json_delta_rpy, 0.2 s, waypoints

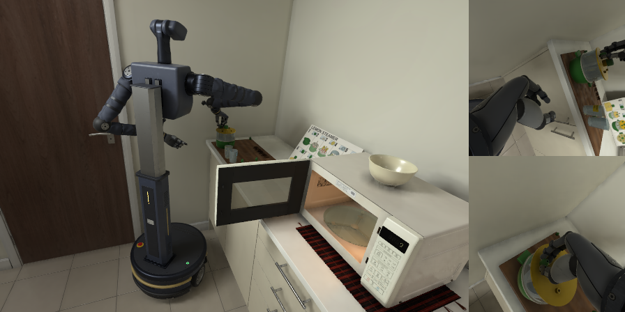R 462 -157 152, 6 2 -100, 93 -36 5, 8, tips 14 35 123, 23 58 125, 5 58 125, -10 42 56, -22 42 51. L 239 8 62, -1 -98 -18, -84 -9 53, 10, tips 15 -30 124, 15 -64 125, 6 -44 74, -10 -40 66, -22 -39 59. Base. Camera -1109 -837 701, 86 30 -41, 36 -93 6

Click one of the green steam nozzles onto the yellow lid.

{"right": {"position": {"x": -0.1, "y": 0.0, "z": -5.1}, "rotation": {"roll": 0.0, "pitch": 0.4, "yaw": 0.0}, "grip": 0.00, "thumb": {"thumb_x": 3.0, "thumb_y": 16.5, "thumb_z": -6.1}, "index": {"index_x": -1.2, "index_y": -9.0, "index_z": -2.7}, "middle": {"middle_x": 0.0, "middle_y": -8.1, "middle_z": -3.4}, "ring": {"ring_x": -0.1, "ring_y": 0.2, "ring_z": -0.1}, "little": {"little_x": 0.6, "little_y": -0.8, "little_z": 0.7}}, "left": {"position": {"x": 1.2, "y": -0.1, "z": -0.2}, "rotation": {"roll": 0.0, "pitch": 0.1, "yaw": 0.0}, "thumb": {"thumb_x": -0.2, "thumb_y": 0.7, "thumb_z": 0.8}, "index": {"index_x": -0.2, "index_y": 0.0, "index_z": -0.8}, "middle": {"middle_x": -0.1, "middle_y": 0.1, "middle_z": 0.0}, "ring": {"ring_x": -0.1, "ring_y": 0.0, "ring_z": -0.7}, "little": {"little_x": 0.4, "little_y": 0.7, "little_z": 0.0}}, "base": {"forward": 0.1, "left": 0.0, "turn_left": 0.0}}
